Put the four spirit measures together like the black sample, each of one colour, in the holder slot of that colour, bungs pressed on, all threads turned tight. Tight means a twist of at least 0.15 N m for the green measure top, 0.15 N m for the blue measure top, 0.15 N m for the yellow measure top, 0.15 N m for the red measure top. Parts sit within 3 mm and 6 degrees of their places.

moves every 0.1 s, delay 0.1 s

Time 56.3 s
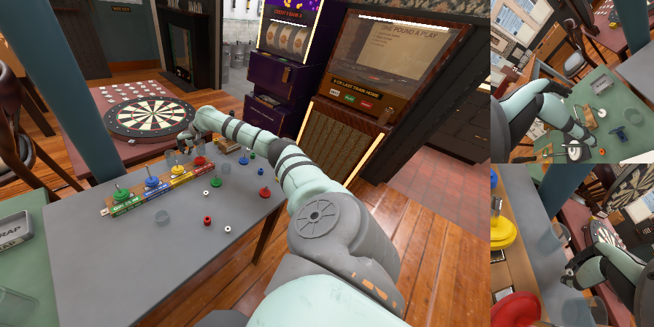C541 R454620395501600501406500533010t513528604i517551605m503550605e537577348 L381559257500600500579500439081t513510603i518411604m503410605e392531170 E448537

R501463469499490500500
R501467461499487500500t502511497i500493498m500496498
R501472457499485501500
R501479460499487500500
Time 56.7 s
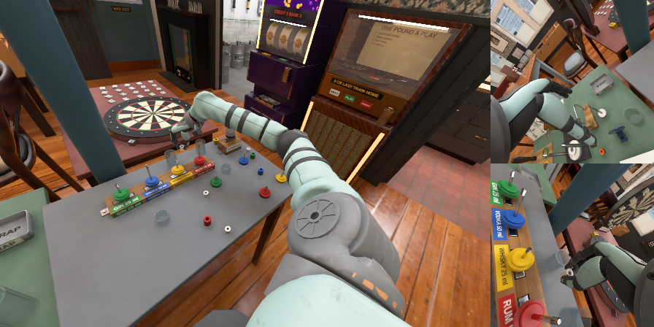C541 R454606383500600501402500519010t513528604i518551605m503550605e543570350 L381559257500600500579500439081t513510603i518411604m503410605e392531170 E448537

R501487465499489500500
R500494474499491500500
R500499483499494500500
R501500491499497500500t500509498i499494498
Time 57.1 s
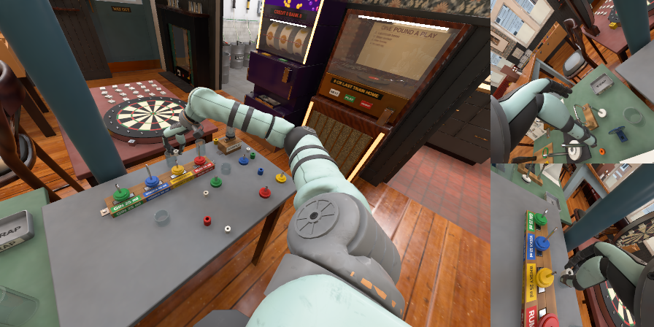C541 R454600368500600501400500503010t513528604i518551605m503550605e547568350 L380559258500600500579500439081t513510603i518411604m503410605e392531170 E448537

Rt500507498i499495498m501497499
hold
hold
R500500499499500501500
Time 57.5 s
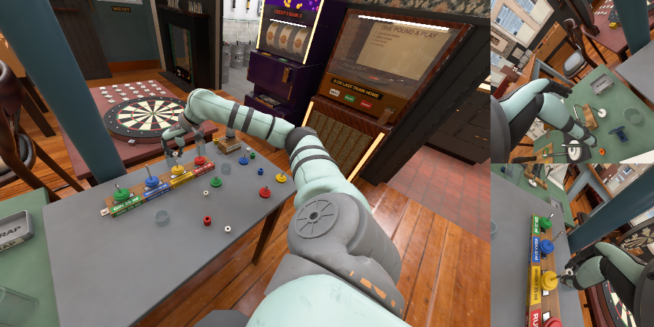C541 R454601366500600500400500500010t513528605i518551605m504550605e547568350 L380559257500600500579500439081t513510603i518411604m503410605e392531170 E448537

R499502499498500501500
R500504499498500500500
R500505499
R500505499
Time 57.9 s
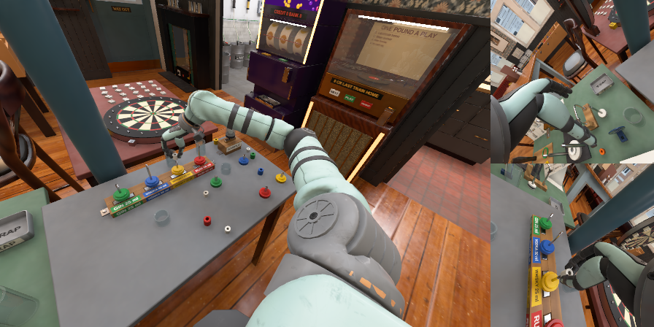C541 R454602366500600498400500500010t513528605i518551605m504550605e547569350 L380559257500600500579500439081t513510603i518411604m503410605e392531170 E448537

R501505499
R501507499
R501509499
R500512499
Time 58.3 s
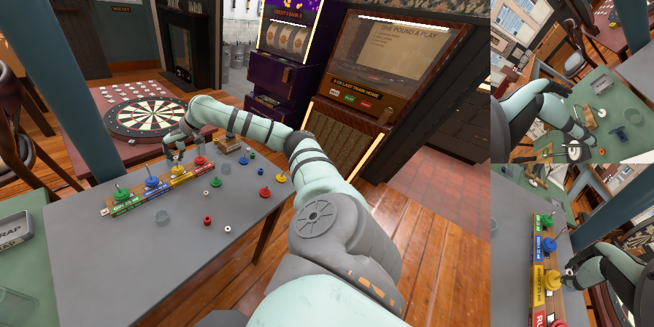C541 R454605366500600498400500500010t513528605i518551605m504550605e547571349 L380559257500600500579500439081t513510603i518411604m503410605e392531170 E448537

R500514499
R501511499
R501507498
R501503498
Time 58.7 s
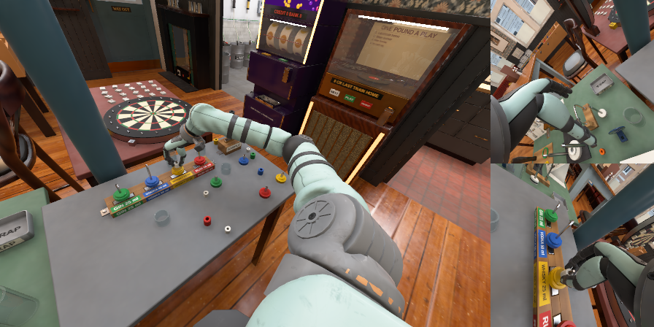C541 R454611366500600498400500500010t513528605i518551605m504550605e547574348 L380559257500600500579500439081t513510603i518411604m503410605e392531170 E448537

R501500499
hold
hold
Rt501504499i500498500m500499500
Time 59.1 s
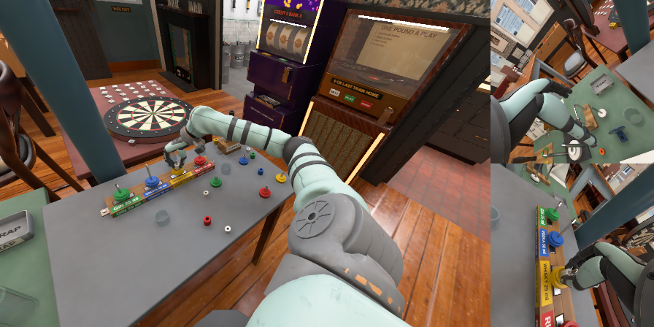C541 R454613366500600498400500500010t513528605i518551605m504550605e547575348 L380559257500600500579500439081t513510603i518411604m503410605e392531170 E448537

Rt500499500i500499500m500499500
Ri500501500m500501500
Rt500498500i500502500m500502500
Rt500498500i500503500m500503500
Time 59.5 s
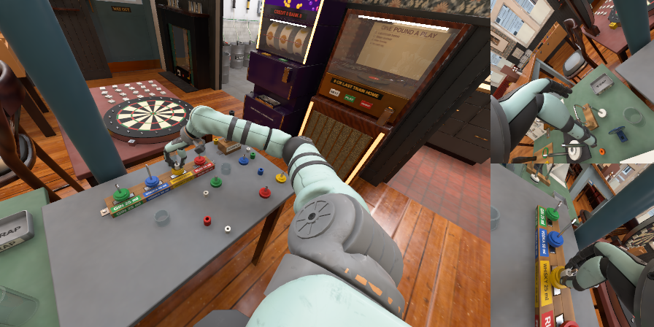C541 R454613366500600498400500500014t513526605i518552605m504551605e547575348 L380559257500600500579500439081t513510603i518411604m503410605e392531170 E448537

Rt500497500i500503500m500503500
Rt500495500i500504500m500505500
hold
Rt500498500
Rm500502500
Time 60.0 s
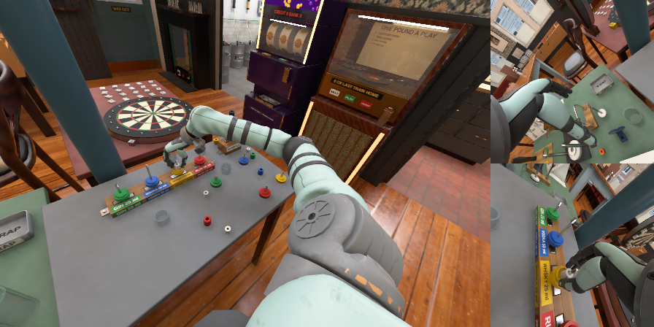C541 R454613366500600498400500500023t513521605i518557605m504557605e547575348 L380559257500600500579500439081t513510603i518411604m503410605e392531170 E448537

Ri500501500
R500498499
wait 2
R501494499
R501489499
R501482499
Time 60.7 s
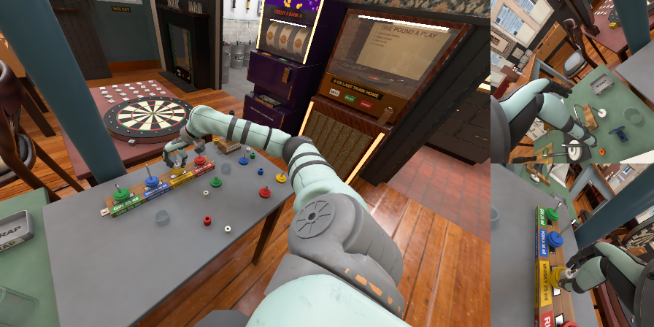C541 R454612366500600498400500500024t513521605i518558605m504558605e547574348 L380559257500600500579500439081t513510603i518411604m503410605e392531170 E448537

R502474498499499500500
R507473495500497500500
R514480490500495500500
R521491485500493500500e519498497
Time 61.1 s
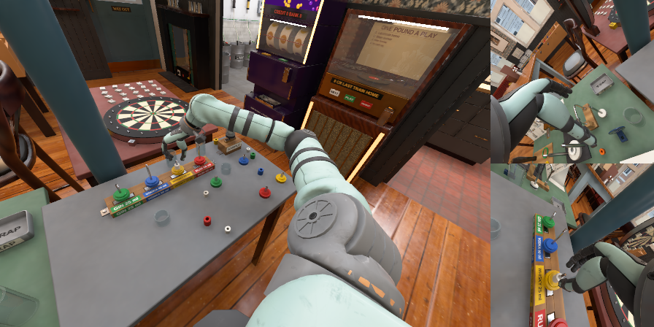C541 R455603365500600498400500498024t513521605i518558605m504558605e548569349 L380559257500600500579500439081t513510603i518411604m503410605e392531170 E448537

R529503480501490500500e526501494
R534513477501487500500
R537521476500486500500
R534525477500488500500
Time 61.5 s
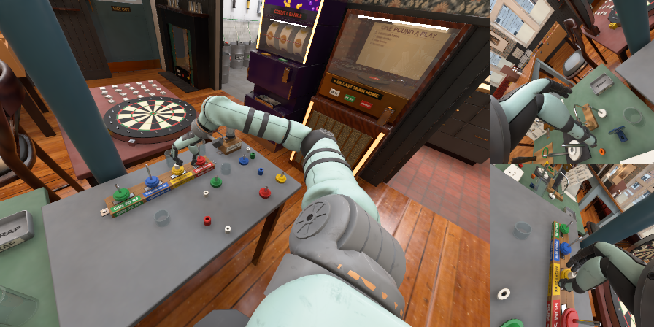C541 R467603358500600499401499483024t513521605i518558605m504558605e560568347 L380559257500600500579500439081t513510603i518411604m503410605e392531170 E448537

R528524481500490500500
R521521485500492499500
R514517490500495499500
R509511494500497500500
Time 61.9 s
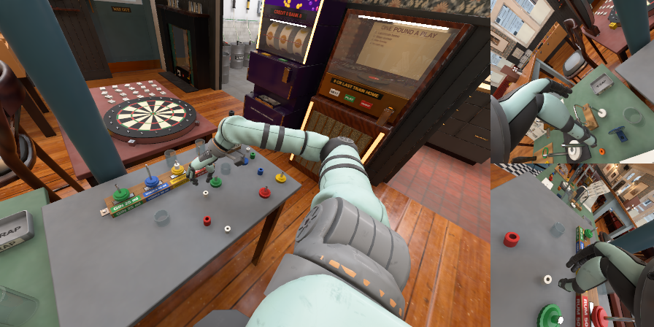C541 R479614350499600500405499468024t513521605i518558605m504558605e571569342 L380559258500600500579500439081t513510603i518411604m503410605e391531170 E448537

hold
hold
hold
R500503498500500499500
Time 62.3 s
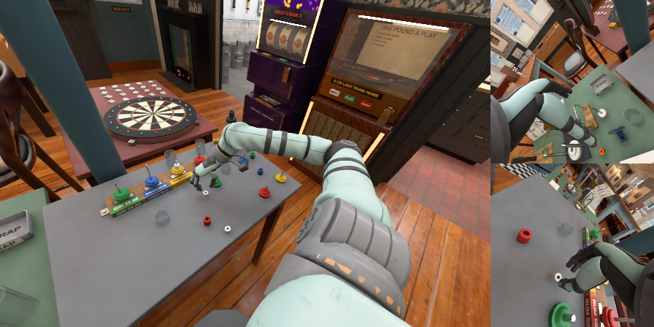C541 R481617348499600500406499466024t513521605i518558605m504558605e573570341 L380559258500600500579500439081t513510603i518411604m503410605e392531170 E448537

R500509498
R501512499500500499500
R501514499
R501511499
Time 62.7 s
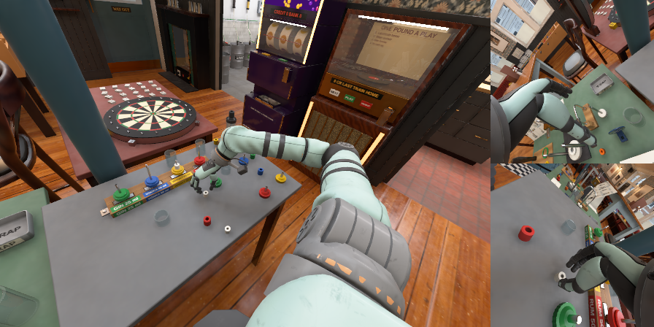C541 R481621348501600500406501466024t513521605i518558605m504558605e572573341 L380559258500600500579500439081t513510603i518411604m503410605e392531170 E448537

R501507499
R501504499
hold
hold
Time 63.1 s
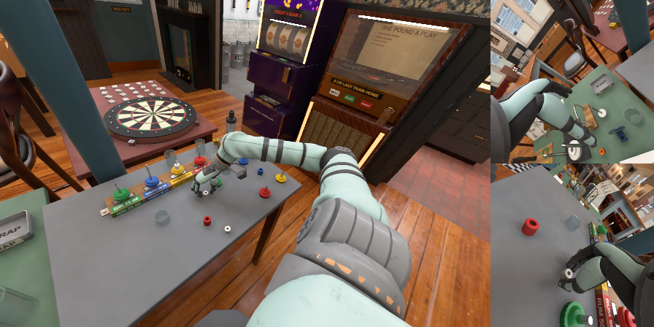C541 R481625348501600500406501466024t513521605i518558605m504558605e572575340 L380559258500600500579500439081t513510603i518411604m503410605e392531170 E448537

hold
R500498499t500506500i500494500m500495500
hold
Rt500506500i500494500m500495500
Rt500506500i500494500m500495500
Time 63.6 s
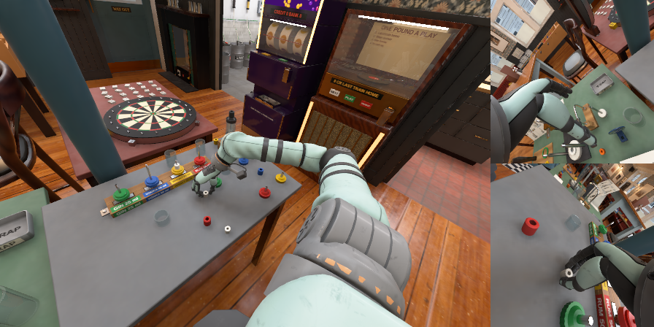C541 R481625348501600500406501466015t513526605i518553606m504554605e572575340 L380559258500600500579500439081t513510603i518411604m503410605e392531170 E448537

Rt500506500i500494500m500495500
Rt500501500i500499500m500495500
Rt500504499i500496499m500499500
Rt501509497i499494498m500499499
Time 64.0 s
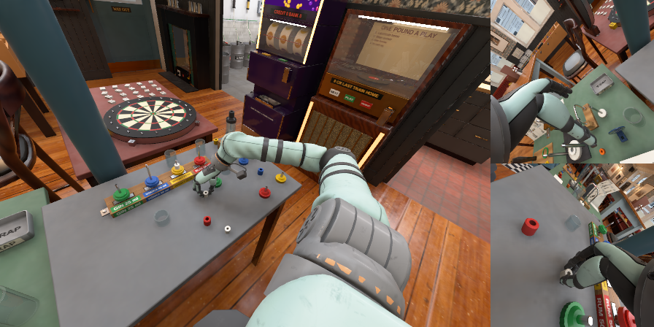C541 R481625348501600500406501466012t512526606i518551606m504550606e572575340 L380559258500600500579500439081t513510603i518411604m503410605e392531170 E448537

R500499499t501514496i499491497m500498498
Rt501515495i499490497m500496498
hold
R501499499t502512496i499492497m500496498
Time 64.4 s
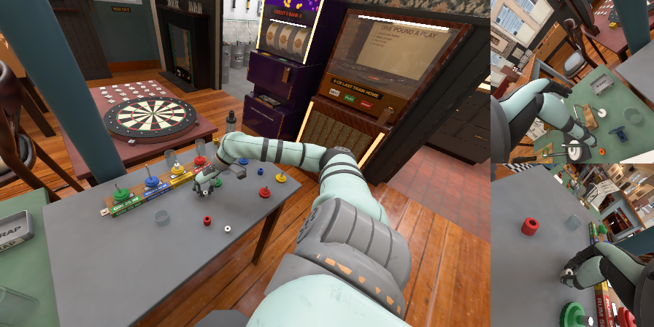C541 R481625348501600500406501466010t512528605i518550606m504551605e572575340 L380559258500600500579500439081t513510603i518411604m503410605e392531170 E448537

Rt501510497i499493497m500497498
hold
R500496499i500494498m500497499
R499491499t502510497
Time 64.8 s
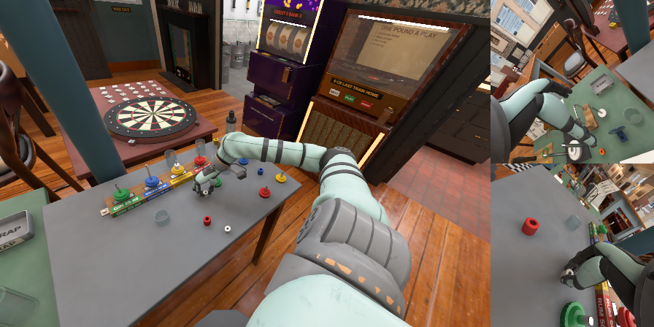C541 R481625348501600500406501466010t512528605i517550606m503551605e572575340 L380559258500600500579500439081t513510603i518411604m503410605e392531170 E448537

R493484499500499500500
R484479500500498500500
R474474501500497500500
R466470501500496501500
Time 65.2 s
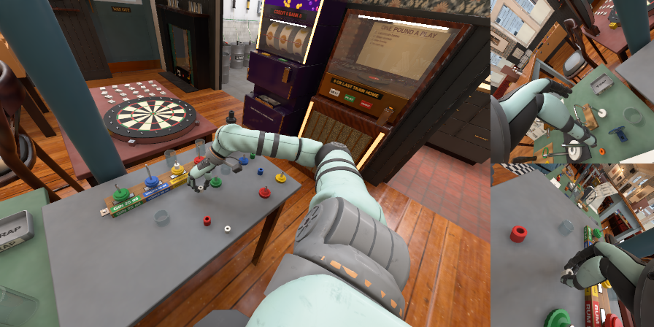C541 R476619349501600500407501464010t512528605i518550606m503551605e568574342 L380559258500600500579500439081t513510603i518411604m503410605e391531170 E448537

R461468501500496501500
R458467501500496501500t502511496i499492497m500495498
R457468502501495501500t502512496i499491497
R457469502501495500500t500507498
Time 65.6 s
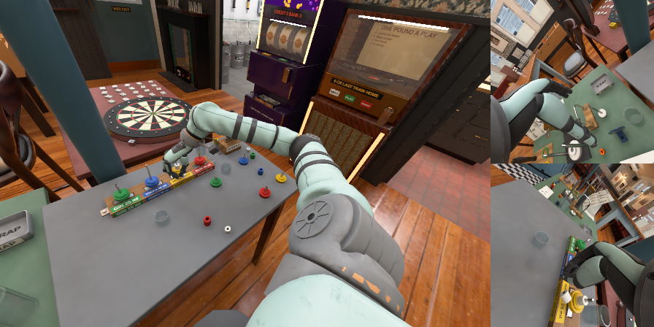C541 R458605350500600499409500458000t514535603i518545604m503548604e551572348 L380559258500600500579500439081t513510603i518411604m503410605e392531170 E448537

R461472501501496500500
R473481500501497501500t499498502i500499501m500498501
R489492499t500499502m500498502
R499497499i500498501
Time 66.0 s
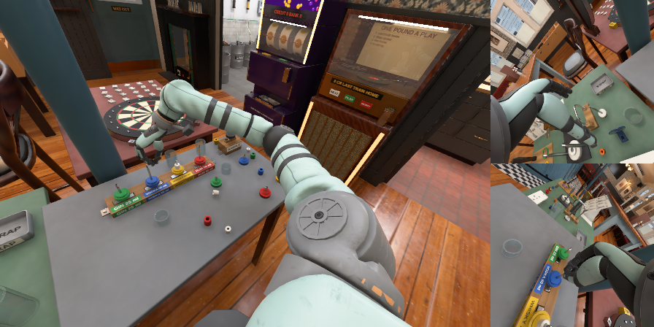C541 R444596350501600500412501452000t513536603i517545605m503546604e533569350 L381559257500600500579500439081t513510603i518411604m503410605e392531170 E448537

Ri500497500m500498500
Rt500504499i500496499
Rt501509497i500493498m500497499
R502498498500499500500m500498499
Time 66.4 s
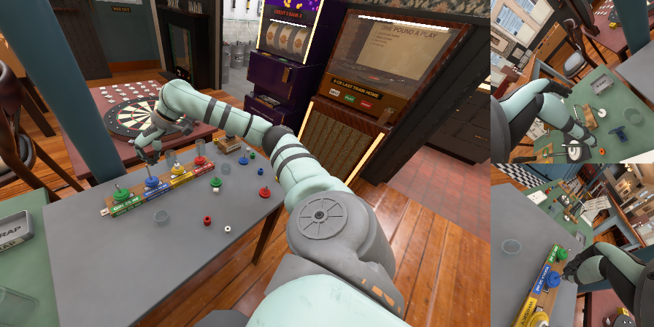C541 R443596350500600500412500452000t513535605i518544606m503544605e532569350 L380559257500600500579500439081t513510603i518411604m503410605e392531170 E448537

R509498494500498500500t501502499i500500499m500503500
R517499490500496500500t500490500i500509499m500511500
R526503485500493500500t500485500i501514500
R533507481500491500500t500486500i500513500m500512500
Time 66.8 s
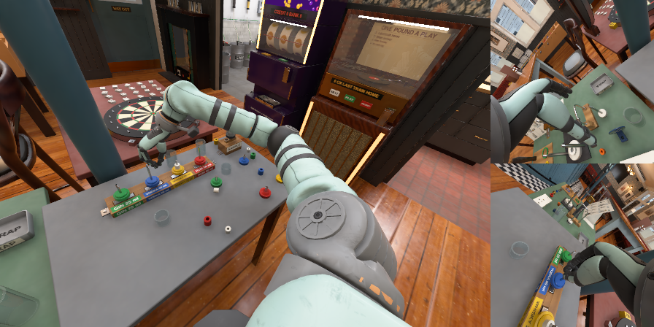C541 R449596348500600501414500448002t513533604i518547605m503549605e536569350 L381559257500600500579500439081t513510603i518411604m503410605e392531170 E448537

R539510478500490500500
R543512475499489499500i499503500
R545514474499488499500
R545515474499487499500
